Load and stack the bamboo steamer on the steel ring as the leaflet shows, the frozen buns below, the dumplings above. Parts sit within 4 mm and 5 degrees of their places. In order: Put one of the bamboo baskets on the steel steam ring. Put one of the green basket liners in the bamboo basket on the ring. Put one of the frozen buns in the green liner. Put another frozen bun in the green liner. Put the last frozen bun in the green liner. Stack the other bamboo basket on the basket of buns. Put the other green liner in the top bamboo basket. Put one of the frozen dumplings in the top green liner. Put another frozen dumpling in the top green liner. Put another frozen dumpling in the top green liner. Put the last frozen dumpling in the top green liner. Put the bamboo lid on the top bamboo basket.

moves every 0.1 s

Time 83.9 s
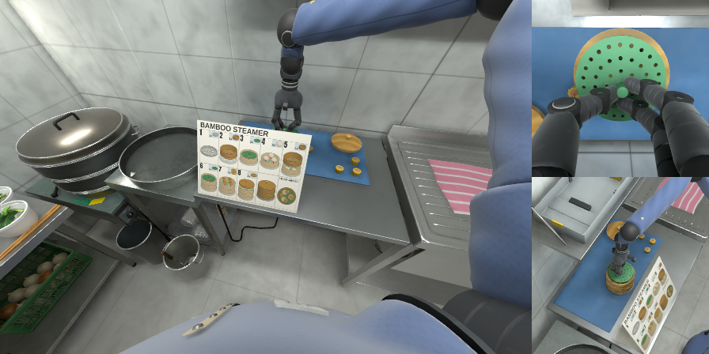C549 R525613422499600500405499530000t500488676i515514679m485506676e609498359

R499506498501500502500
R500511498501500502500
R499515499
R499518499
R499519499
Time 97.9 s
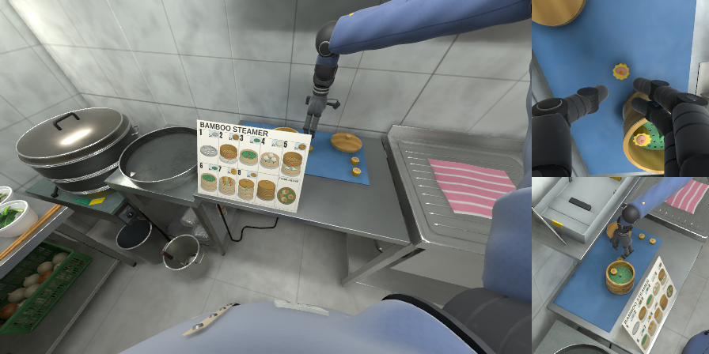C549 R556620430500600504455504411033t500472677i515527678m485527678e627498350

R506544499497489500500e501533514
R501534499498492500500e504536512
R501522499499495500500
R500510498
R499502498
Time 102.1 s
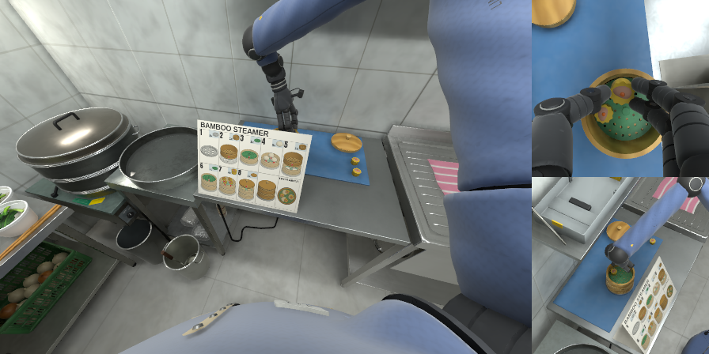C549 R533612420536592486459502409026t500476676i515524678m485524678e569482360

R499506498
R499514497
R500519498
R500519499
R500517499
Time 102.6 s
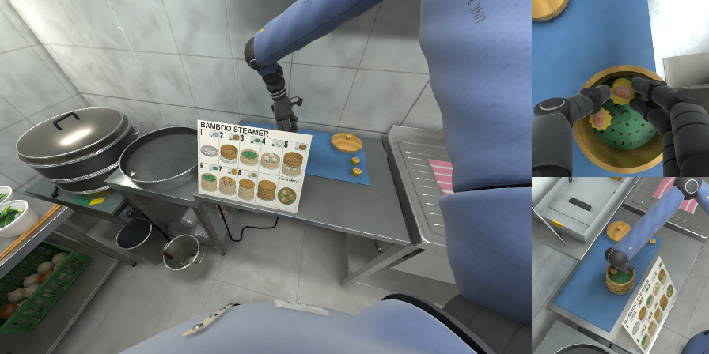C549 R533621420536592486459502409026t500476676i515524678m485524678e570487363

R500513498
R499508498
R499505498
hold
hold
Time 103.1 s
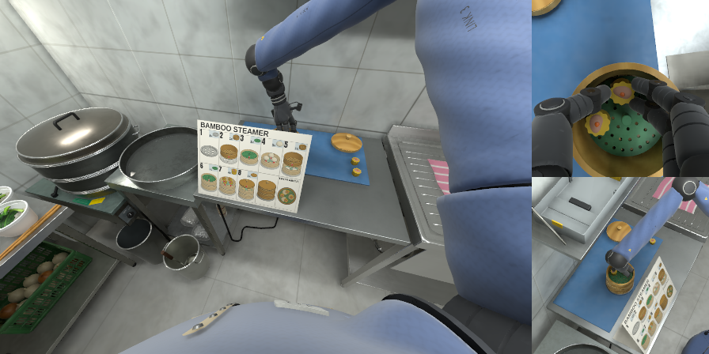C549 R533625420536592486459502409026t500476676i515524678m485523678e570490364

hold
Rt500505499i500495499m500496499
Rt500502500i500498500m500499500
Rt500499500i500501500m500501500
Rt500498500i500502500m500502500
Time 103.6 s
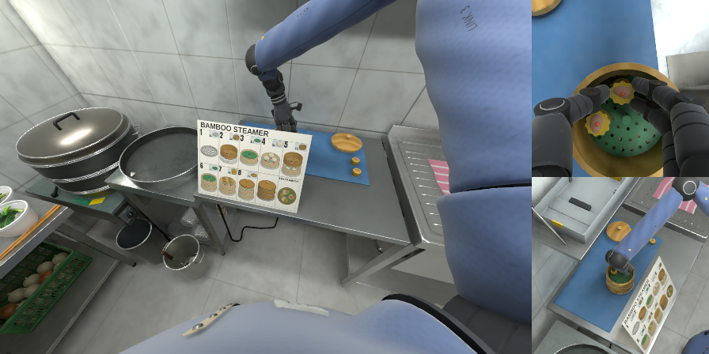C549 R533625420536592486459502409028t500474677i515525678m485524678e570490364

Ri500502500m500502500
hold
hold
R499497499t500499500m500501500
R499496499
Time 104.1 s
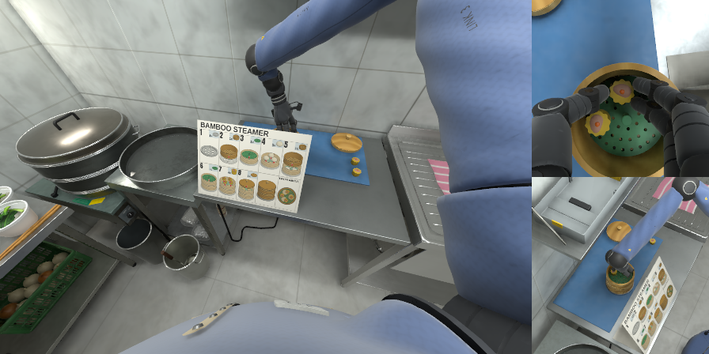C549 R533625420536592486459502409031t500473677i515526678m485526678e570490364

Rt500499500
hold
hold
R497492499
R495483499e493493497
R495473499e494486493
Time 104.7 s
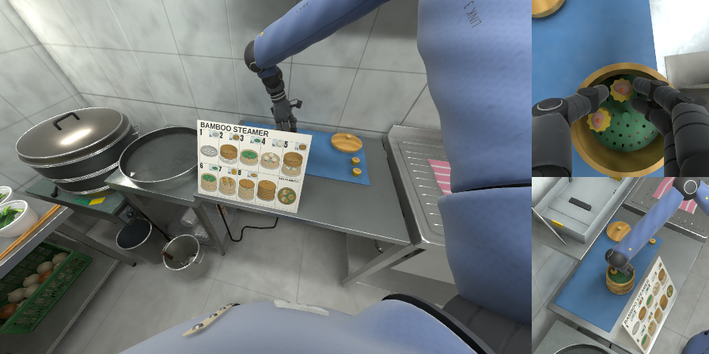C549 R532622420536592486459502409032t500472677i515527678m485527678e570488363

R500468497500499501500e497479489
R518475490500497503500e521477485
R538487482500495505500e548483484
R550498480500494507500e565492484
R551506479500493508500e568498483
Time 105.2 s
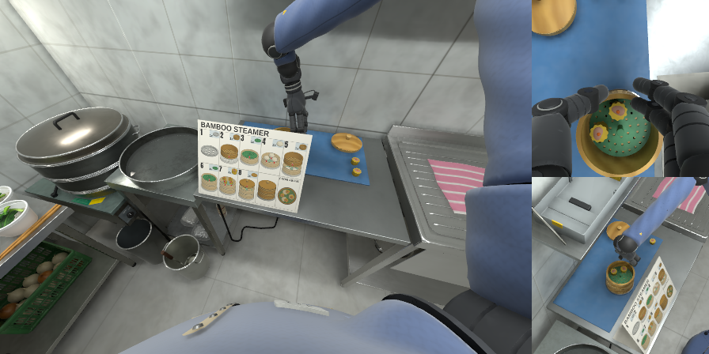C549 R546612414530595489466500406032t500472677i515527678m485527678e588477354

R548511479500492508500e567503481
R547513479500491508500e567506478
R547514479500491509500e567509475
R547515479501491509500
R547516479502491509500
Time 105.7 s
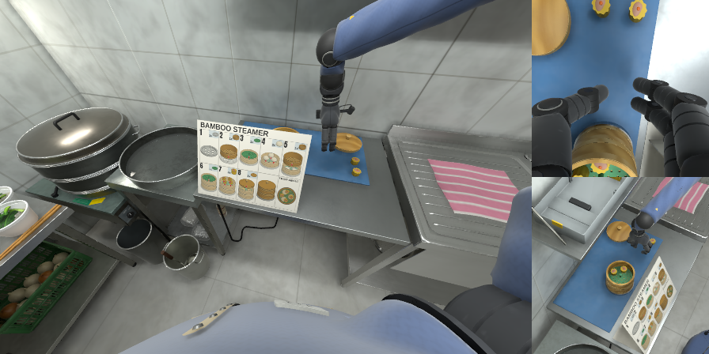C549 R572620404516599494482497402032t500472677i515527678m485527678e624479341

R546518480502491508500
R545519480502492507500e556520468
R544519481502492507500e555524466
R540518482501493506500e552531468
R538519483501495504500e549536470
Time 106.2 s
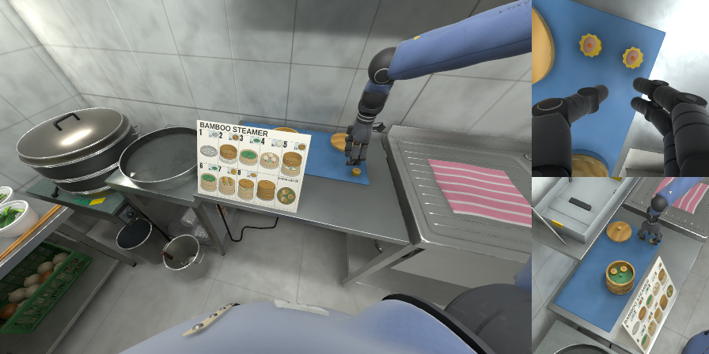C549 R596631394502600499498499400032t500472677i515527678m485527678e656491323

R529516487501496503500e539535476
R519512491501497502500e529532483
R509506495e516521492
R501501498
hold
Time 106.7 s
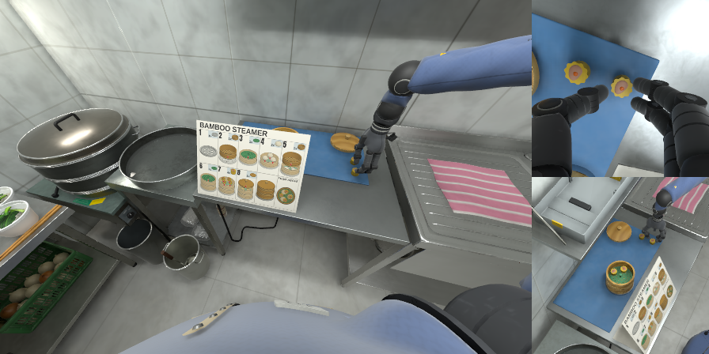C549 R605637390499600500502500400032t500472677i515527678m485527678e668504315

hold
R499503499t500498500i500502500m500502500e502508502
R499508499501501499500e504514503
R498510499t500498500i500502500m500502500e504517504
R498510499e504516503
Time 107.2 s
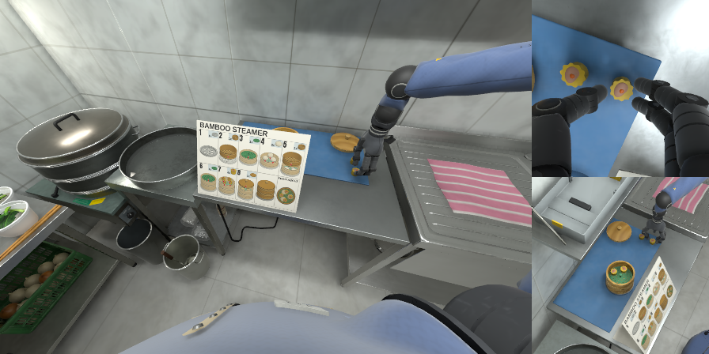C549 R605641390500600501501501400036t500470677i515528678m485528678e669508316

R498507500e505515501
R499505499e505515501
hold
hold
hold
hold
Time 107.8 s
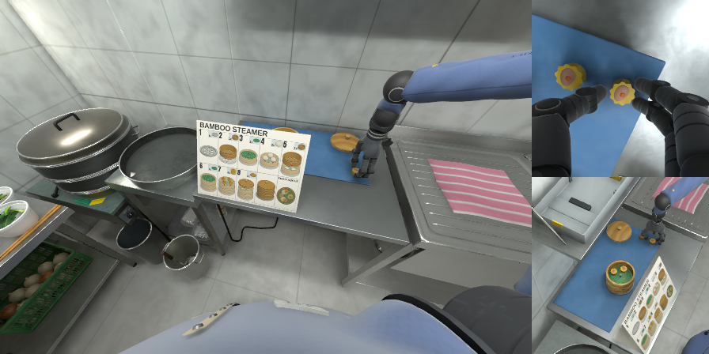C549 R605644390500600501501501400037t500470677i515529678m485529678e671512316

hold
Rt500505500i500494500m500495500
hold
Rt500505500i500494500m500495500
Rt500505500i500494500m500495500
Rt500501500i500498500m500499500
Rt500504498i500497498m500498499
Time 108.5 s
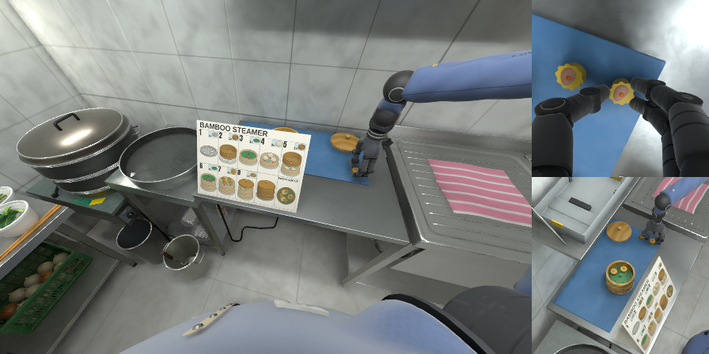C549 R605644391500600501501501400027t500474677i515523679m485524679e671512316

Rt500507497i500495497m500496498
Rt500509497i500493498m500494498
R499494499i500493498e503505498
R498486499e507509495
R491477501500500501500e504506497
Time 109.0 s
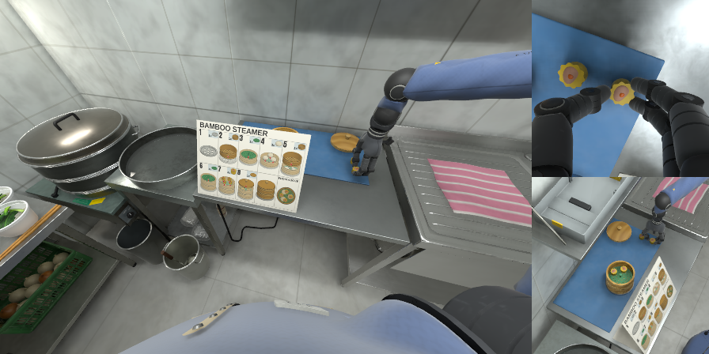C549 R605641390500600501501501400025t500475676i515523678m485524678e672514315

R481469506500500503500e497495502
R470466511500501504500
R461468514500501504500
R456473515500500505500
R454476516501501506500e483491517
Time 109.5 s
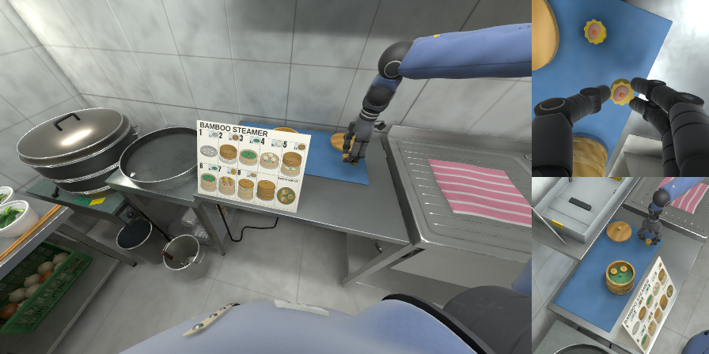C549 R588626397493600502501502400025t500475676i515523678m485524678e666509321

R454478516501501507500e483491516
R455480516501501507500
R454481517501501507500
R453483517501501507500
R452485517501501508500e483500518
